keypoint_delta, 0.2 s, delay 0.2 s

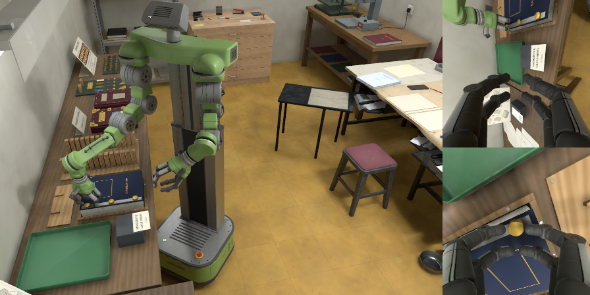R -622 1161 1182, 1 100 5, -98 0 22, 28, tips 19 -23 131, 18 21 131, -18 11 128, -18 -10 128. L -252 930 1050, -73 67 -13, 66 75 12, 20, tips 18 18 147, 18 -18 146, -18 -18 146, -18 18 147. Base. Camera 1208, -1 58 81, 100 1 0

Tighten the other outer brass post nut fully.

R491500498489499536493499461t500499500i500503500m500511502r500488501 L500500500497497499503503501t500500500i500501501m500501501r500500500 B500500500
